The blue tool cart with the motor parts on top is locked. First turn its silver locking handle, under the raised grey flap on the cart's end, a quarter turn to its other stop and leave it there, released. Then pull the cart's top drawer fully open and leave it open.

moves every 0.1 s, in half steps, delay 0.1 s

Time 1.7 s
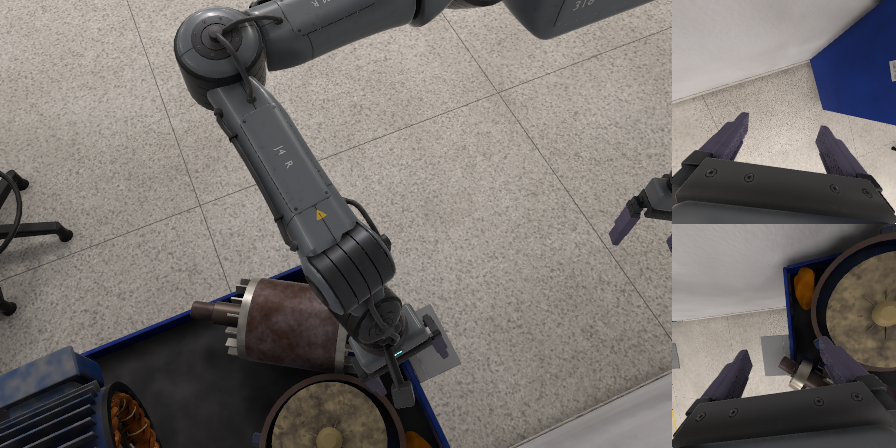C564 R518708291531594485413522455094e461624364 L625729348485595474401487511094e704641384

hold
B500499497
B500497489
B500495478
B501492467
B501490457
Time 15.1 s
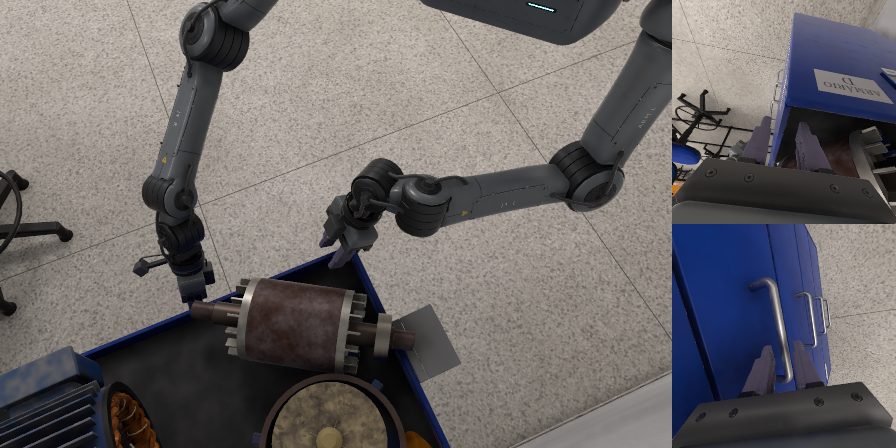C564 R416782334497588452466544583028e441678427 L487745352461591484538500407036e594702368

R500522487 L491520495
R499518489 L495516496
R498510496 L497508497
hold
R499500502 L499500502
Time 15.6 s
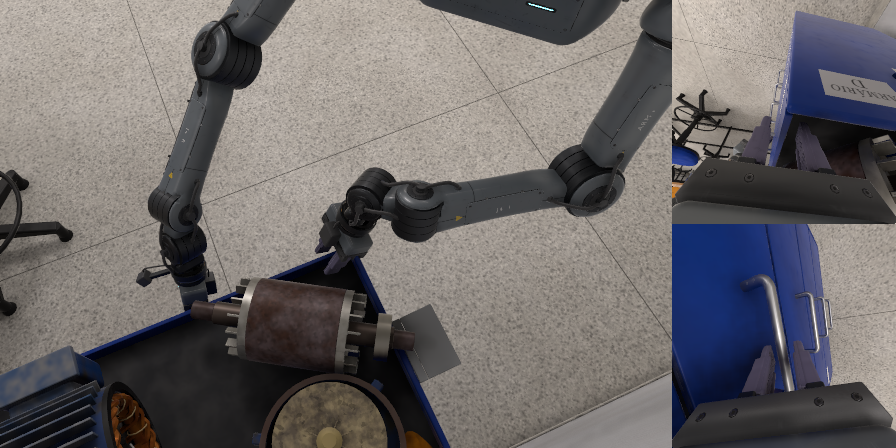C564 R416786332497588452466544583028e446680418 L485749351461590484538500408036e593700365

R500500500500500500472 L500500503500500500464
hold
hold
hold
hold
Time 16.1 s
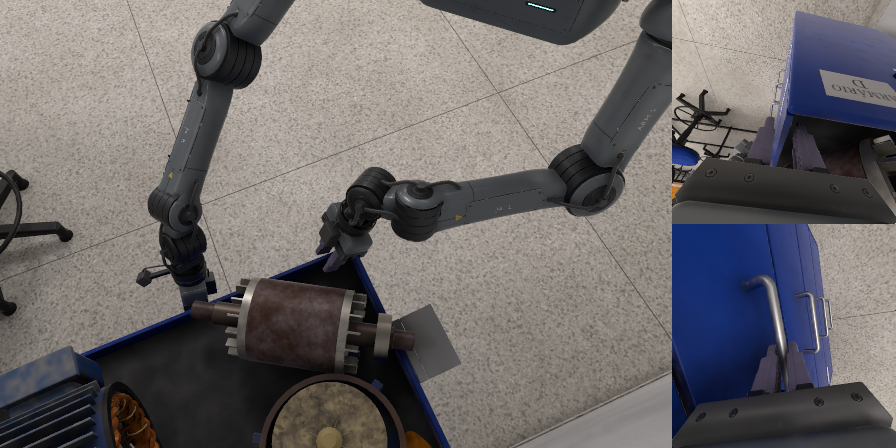C564 R416786332497588452466544583013e446680418 L485749351460590484538500408021e593700365

hold
L501502498
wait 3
R494506513
R489506528
R479506553
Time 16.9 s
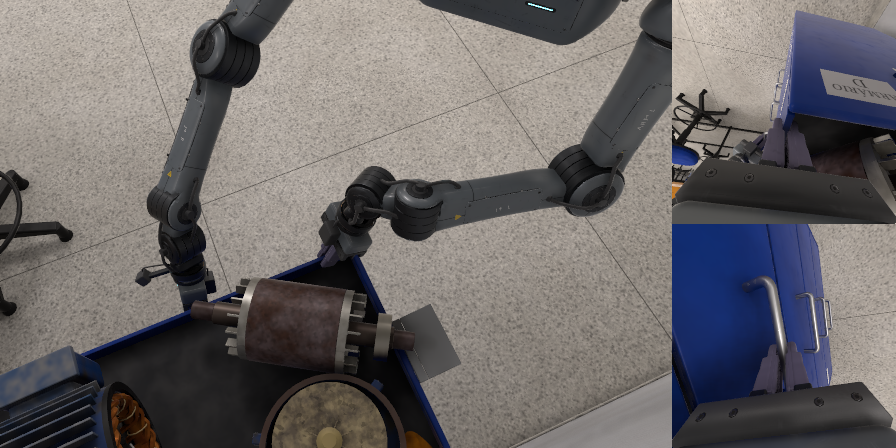C564 R416786332497587452465544583012e446680419 L485749352460590484538500408008e593700365

R469506576
R456506604
R454506610
R456506607
R456506604
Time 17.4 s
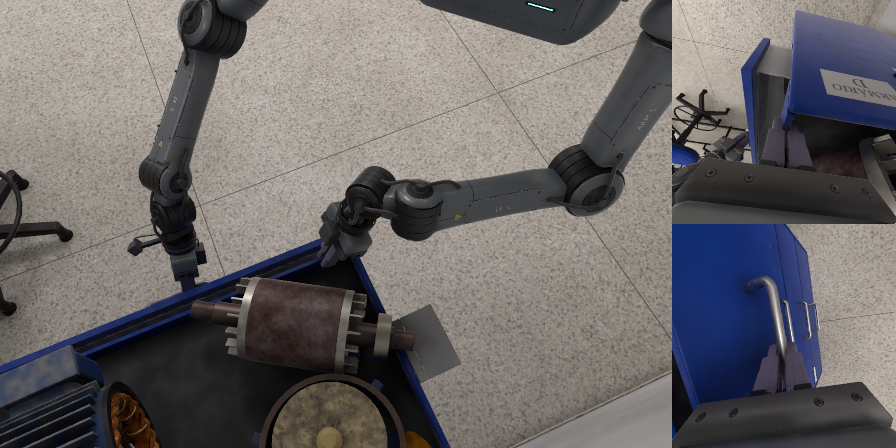C564 R408786350497587451465545582012e438678437 L485749352460590484538500408008e593700365

R455506609
R455506609
R455506609
R455506609
R456506607
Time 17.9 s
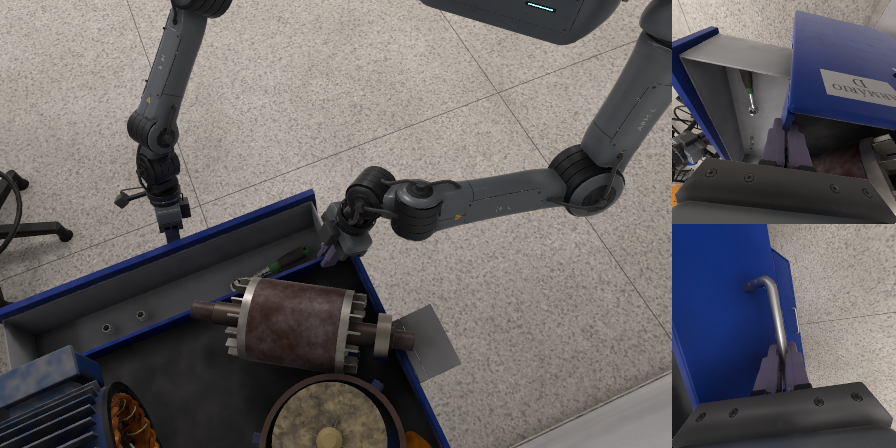C564 R397786377497587450465545582012e433673455 L485749352460590484538500408008e593700365

R458506601
R463506590
R468506578
R474506562
R478506550
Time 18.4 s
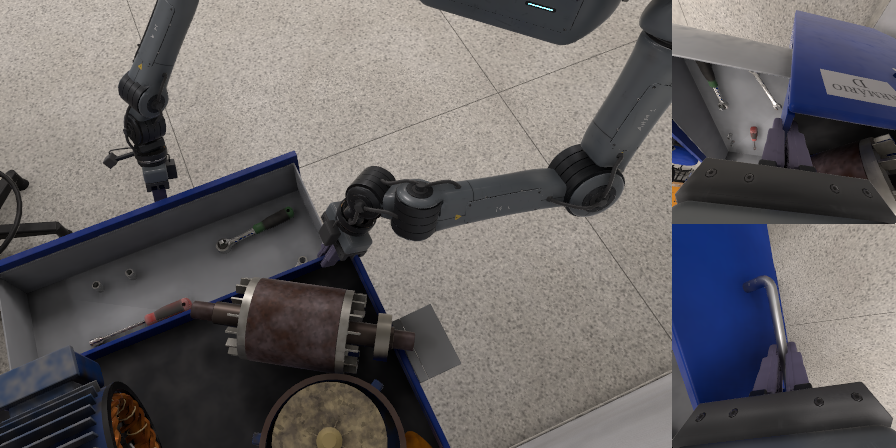C564 R387786401497587451465545582012e431668465 L485749352460590484538500408008e593700365

R485506537
R488506529
R490506521
R490506521
hold
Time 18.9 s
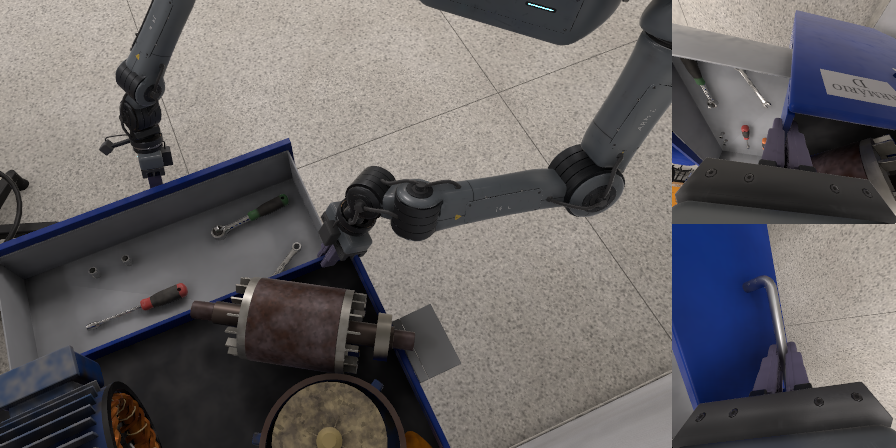C564 R384786408497587450465546582012e431667467 L485749352460590484538500408008e593700365

R490506521
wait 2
R499500504500500500500 L499500502
hold
R499500504
L497500503
R499500502 L499500502
hold
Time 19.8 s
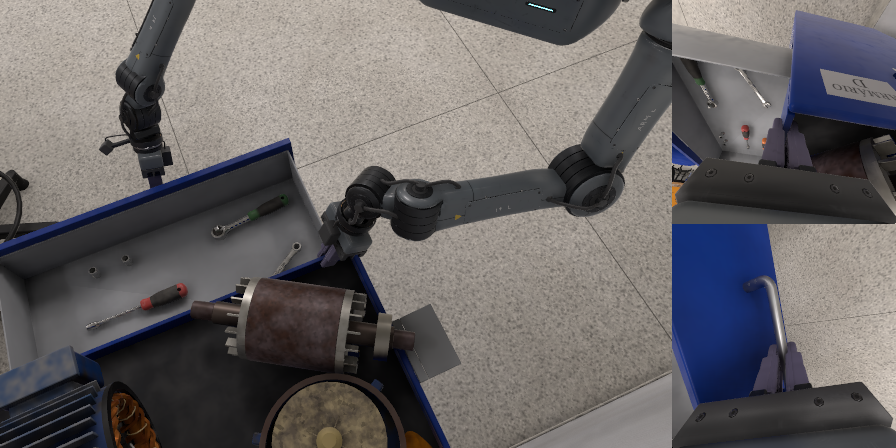C564 R384786408497587450465546582012e431667467 L485749352461590484538500408008e593700365

hold
hold
R499500502500500500518 L499500502500500500528
hold
hold
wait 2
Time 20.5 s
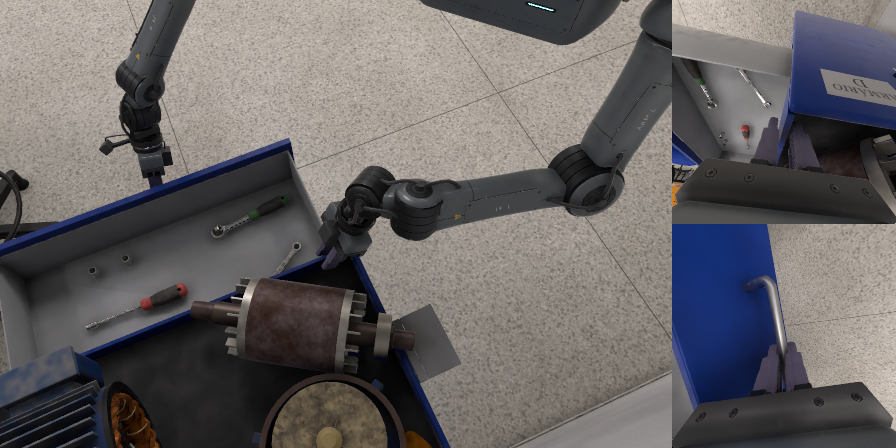C564 R384786408497587450465546582016e431667467 L484748352460590484538500408026e593700365

hold
R502498501 L503498500
R498486514504500501500 L509484502
R498468527 L516466506
R501446533 L521444513
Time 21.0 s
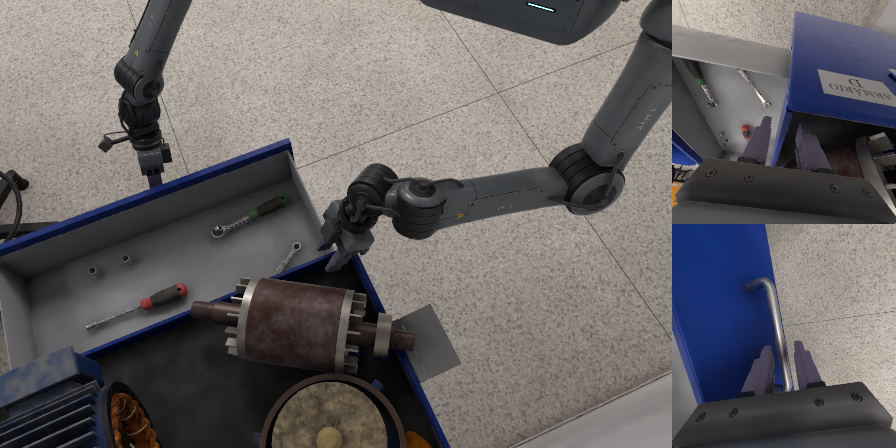C564 R384783410497588452465544583030e431666469 L486746352461590484538500408036e594701366

R505436528 L524436515
R504460514 L516460509e496516554
R502488501 Le501510535
Le506506521
R502496501500502500520 L501496498500500500520
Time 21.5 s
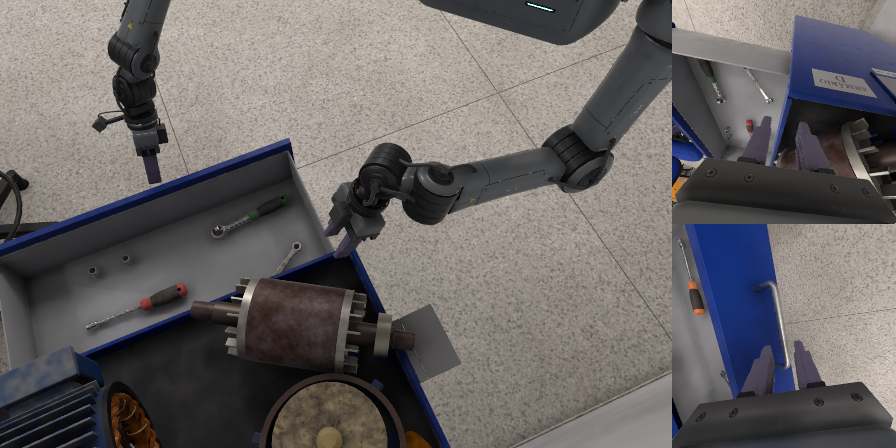C564 R385773415497588452465544583030e428653477 L490736354461591484538500408036e594705378

R500472516 L512468508
R500444531500500500540 L524440512500500500534
R501442535 L525442514e491506566
R502458525 L519458508
R504478508 L513478500
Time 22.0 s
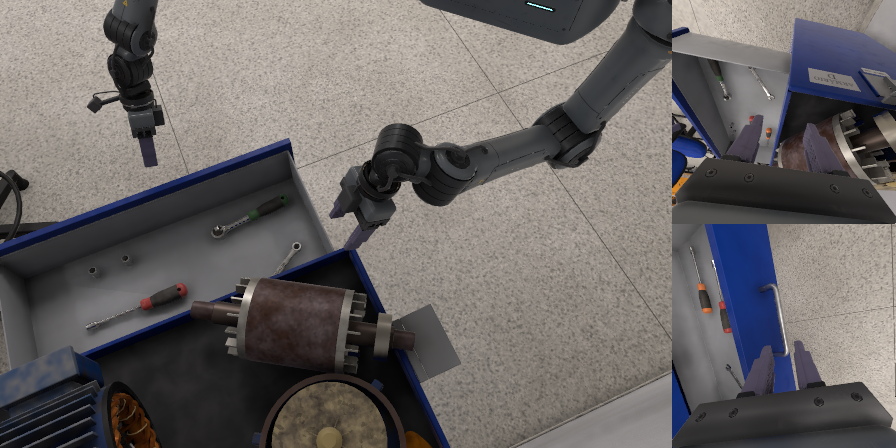C564 R385763421496588452466544583030e426642481 L494725356460590484538501407064e592706391

L504492498
R500500500
hold
hold
hold
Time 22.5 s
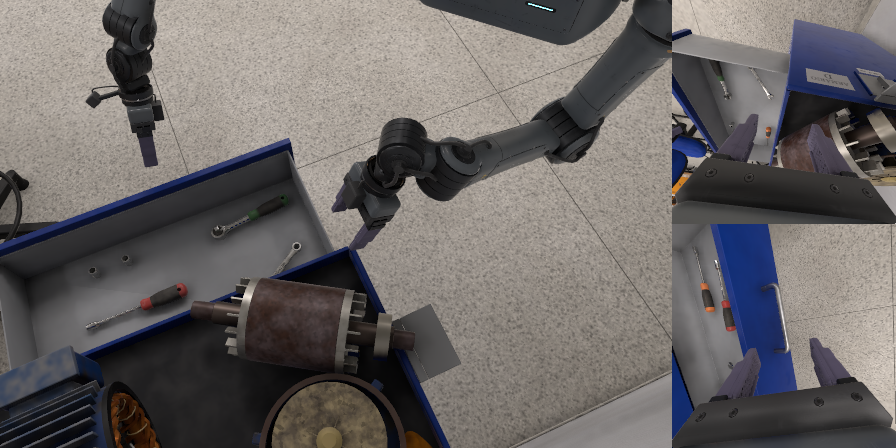C564 R385761421496588452466544583070e425638482 L496723356461591484538500408070e592707394

hold
hold
hold
hold
hold
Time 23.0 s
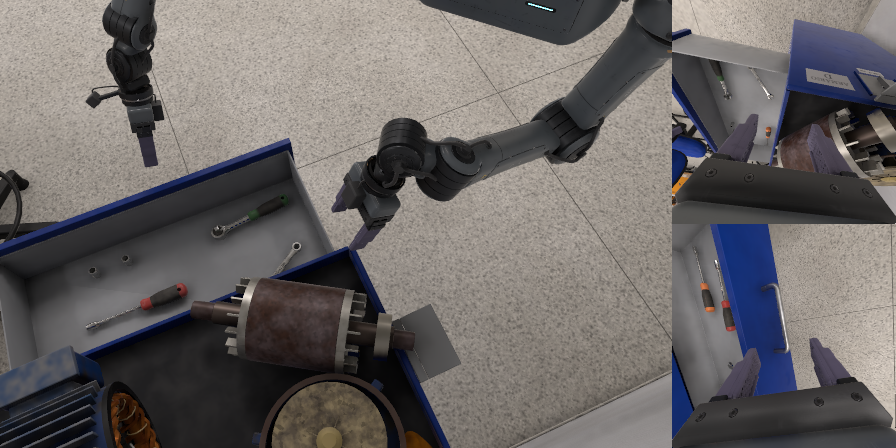C564 R385761421496588452466544583070e425638482 L496723356461591484538500408070e592707394

hold
hold
hold
hold
hold
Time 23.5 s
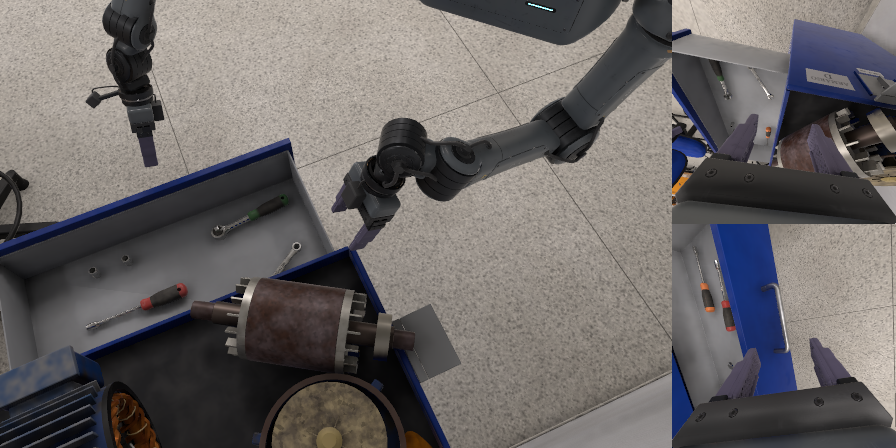C564 R385761421496588452466544583070e425638482 L496723356461591484538500408070e592707394

done
